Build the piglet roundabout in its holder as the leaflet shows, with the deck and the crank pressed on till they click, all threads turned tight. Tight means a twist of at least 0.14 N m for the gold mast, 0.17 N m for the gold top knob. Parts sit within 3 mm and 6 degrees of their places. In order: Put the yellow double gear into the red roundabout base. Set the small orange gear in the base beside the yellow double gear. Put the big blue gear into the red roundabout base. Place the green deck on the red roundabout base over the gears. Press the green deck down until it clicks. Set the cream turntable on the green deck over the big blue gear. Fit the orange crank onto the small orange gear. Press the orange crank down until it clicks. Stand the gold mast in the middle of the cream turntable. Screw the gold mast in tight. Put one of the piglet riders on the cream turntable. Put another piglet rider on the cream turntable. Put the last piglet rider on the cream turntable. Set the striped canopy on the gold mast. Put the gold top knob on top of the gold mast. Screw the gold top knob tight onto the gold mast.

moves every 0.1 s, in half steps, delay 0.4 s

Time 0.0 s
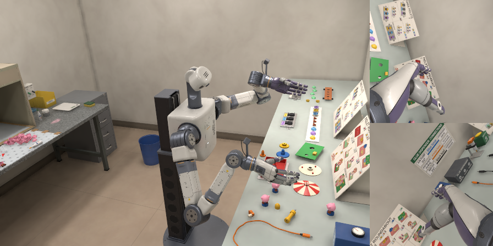C525 R594684526595514528526513404096t515488623i521606624m504606625r487607622l472604602e495743531 L633632626553497415420464452096t515512623i521394624m504394625r487393622l472396602e608674715

hold
R500496500 L500498500
R500488500e500488500 L500490500e500488500
R500476500e500476500 L500476500e500476500
R500464500e497464501 L500464500e500462500
R500454500e500456500 L498454499e501454498
R500444500e506446497 L500444500e502446496
R500442500e507446495 L500440500e502444496
R500446500e505448496 L500446500e501448498
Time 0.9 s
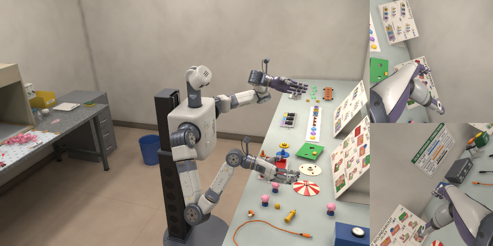C525 R594682526595514528526513404096t515488623i521606624m504606625r487607622l472604602e496741531 L633630626553497415420464452096t515512623i521394624m504394625r487393622l472396602e608672715

R500450500e501452498 L500450500e500450500
R500450500e500452500 L500452500e500452500
R500450500e500452500 L500450500e500452500
R500454500e499454502 L500454500e500454500
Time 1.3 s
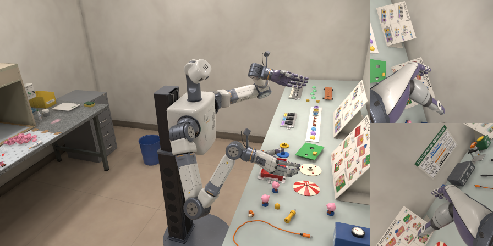C525 R594672526595514528526513404096t515488623i521606624m504606625r487607622l472604602e497732530 L633620626553497415420464452096t515512623i521394624m504394625r487393622l472396602e608662715

R500454500e500454500 L500452500e500452500
R500454500e499454502 L500454500e499454502
R500452500e499452502 L500452500e500452500
R500452500e497452501 L500454500e499452502
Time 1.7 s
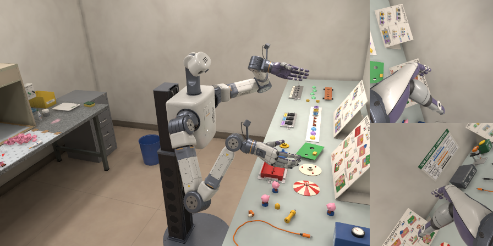C525 R594662526595514528526513404096t515488623i521606624m504606625r487607622l472604602e497723530 L633610626553497415420464452096t515512623i521394624m504394625r487393622l472396602e608653715

R500450500e500450500 L500450500e500450500
R500452500e500450500 L500452500e500452500
R500452500e500452500 L500450500e500452500
R500454500e497454501 L500454500e500454500
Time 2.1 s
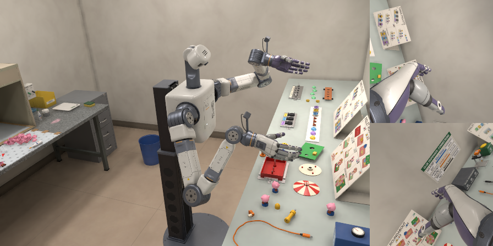C525 R594653526595514528526513404096t515488623i521606624m504606625r487607622l472604602e497712530 L633600626553497415420464452096t515512623i521394624m504394625r487393622l472396602e608642715

R500452500e500452500 L500452500e499452502
R500454500e499452502 L500454500e499454502
R500458500e494456503 L500458500e498456504
R500470500e490462506 L500470500e497464505
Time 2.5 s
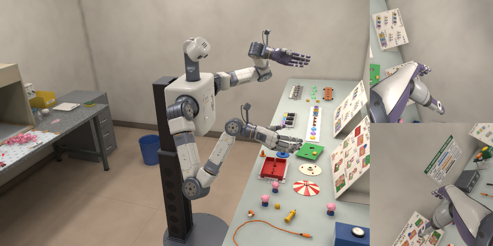C525 R594645526595514528526513404096t515488623i521606624m504606625r487607622l472604602e497705530 L633593626553497415420464452096t515512623i521394624m504394625r487393622l472396602e608635715

R500482500e491478504 L500482500
hold
R500498500
hold
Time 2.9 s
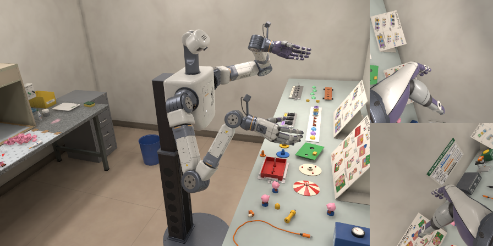C525 R594636526595514528526513404096t515488623i521606624m504606625r487607622l472604602e496696530 L633584626553497415420464452096t515512623i521394624m504394625r487393622l472396602e608626715

hold
hold
hold
B500500505
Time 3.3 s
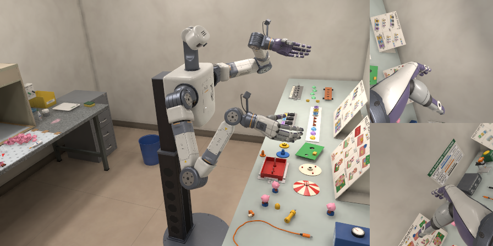C525 R594634526595514528526513404096t515488623i521606624m504606625r487607622l472604602e495693531 L633582626553497415420464452096t515512623i521394624m504394625r487393622l472396602e607623716

L500500500 B500500515
B500500527
B500500538
B500500548
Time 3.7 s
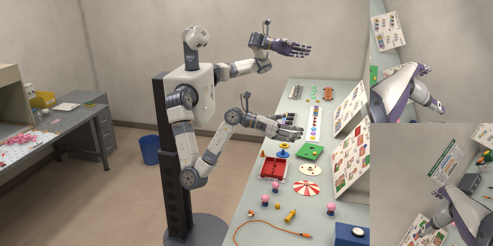C525 R594634526595514528526513404096t515488623i521606624m504606625r487607622l472604602e495693531 L633582626553497415420464452096t515512623i521394624m504394625r487393622l472396602e607623715

B500500557
B500500564
B500500571
B500500578
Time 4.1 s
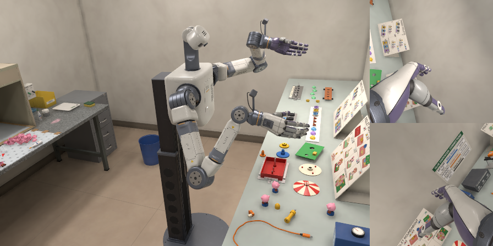C525 R603634535592514536534513407096t515488623i521606624m504606625r487607622l472604602e502693532 L633582638560497420424464445096t515512623i521394624m504394625r487393622l472396602e602623723

B500500582
B500500584
B500500585
B500500583
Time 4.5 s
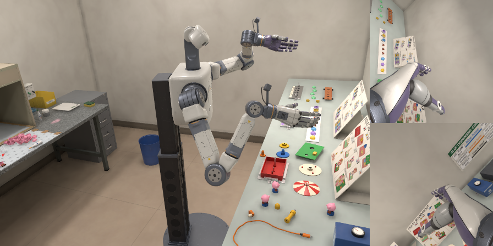C525 R620634558584514553551513415096t515488623i521606624m504606625r487607622l472604602e521693535 L631582664574497432436464432096t515512623i521394624m504394625r487393622l472396602e585623741

B500500581
B500500578
B500500573
B500500566
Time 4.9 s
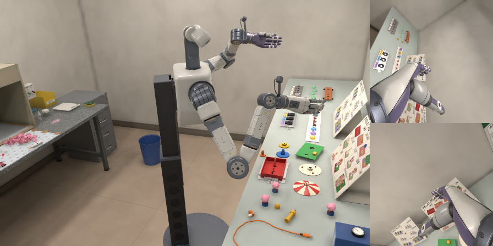C525 R636634591569514571570513430096t515488623i521606624m504606625r487607622l472604602e544693546 L620582697588497452454464419096t515512623i521394624m504394625r487393622l472396602e558623761

B500500558
B500500550
B500500539
B500500528
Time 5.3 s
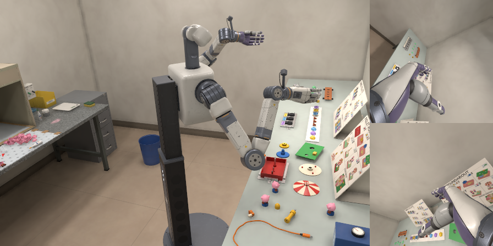C525 R642634624552514584583513446096t515488623i521606624m504606625r487607622l472604602e564693560 L604582724596497472473464411096t515512623i521394624m504394625r487393622l472396602e529623773

B500500517
hold
hold
hold
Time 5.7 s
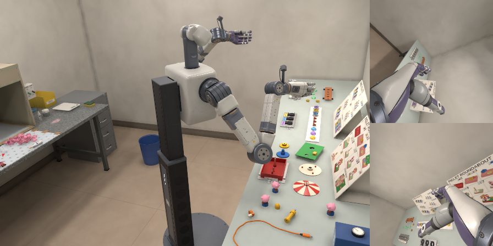C525 R643634644540514590590513458096t515488623i521606624m504606625r487607622l472604602e574693571 L592582738599497485485464408096t515512623i521394624m504394625r487393622l472396602e509623777

hold
hold
hold
Rm500497500
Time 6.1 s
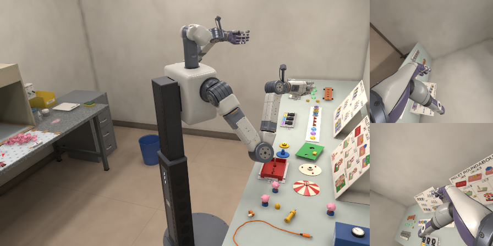C525 R643634647538514591591513460096t515488623i521606624m504606625r487607622l472604602e576693574 L590582740599497487487464408096t515512623i521394624m504394625r487393622l472396602e505623777

Ri498500500m500480498r500487501l500497502
Ri496500500m501453483r500460494l502476507
Ri495500500m502445459r502440468l506444494
Rm502463455r503451451l507440465
Ri498500500m501486469r503478455l504464454
Rl501493468
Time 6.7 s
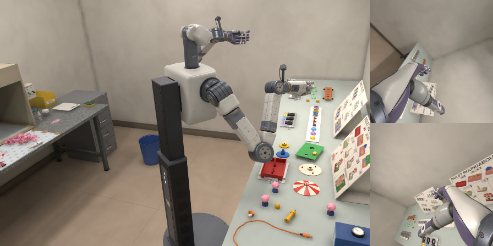C525 R643634647538514591591513460096t515488623i520606624m504592624r487597622l472602604e576693574 L590582740599497487487464408096t515512623i521394624m504394625r487393622l472396602e505623777

Rl500501487
Rm500500499r500500498l500501496
Rr500500498l501500497
R503496504498500495500
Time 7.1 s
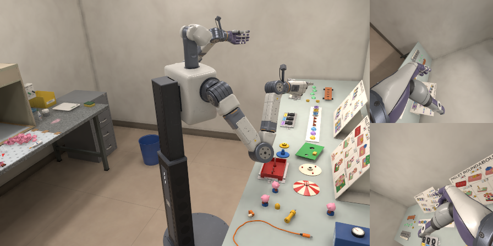C525 R643634647538514591591513460071t515488623i516605624m506544577r490540571l478537568e576693574 L590582740599497487487464408096t515512623i521394624m504394625r487393622l472396602e505623777

R505492507493500487500
R507486513488500480500
R509480518483500473500
R511474526478498464500
R510472532474498455500
